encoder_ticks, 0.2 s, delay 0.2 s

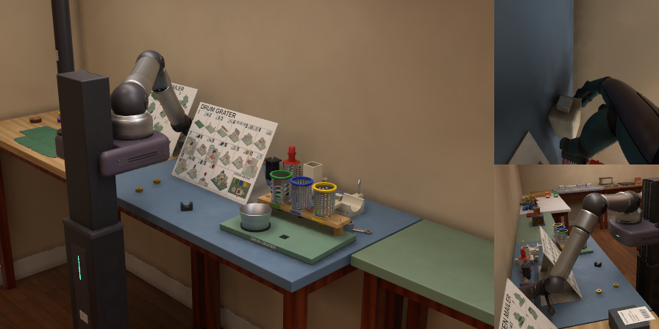R joints -42 81 -12 61 114 -58 -113, 636 172 917, 2 -82 -57, 100 2 0, 60, tips 15 9 124, 24 84 125, 6 85 125, -10 40 66, -21 39 60. Torso joints 851. Base. Camera -1103 -1708 1759, 66 68 -32, 71 -70 0
1568,2973,1910,2741,3346,1390,765,60,15,9,124,24,84,125,6,85,125,-10,40,66,-21,39,60,851,0,0,2048

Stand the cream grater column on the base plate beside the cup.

1567,2995,1917,2714,3349,1380,762,60,15,9,124,24,85,125,6,84,125,-10,40,65,-21,39,60,851,0,0,2048
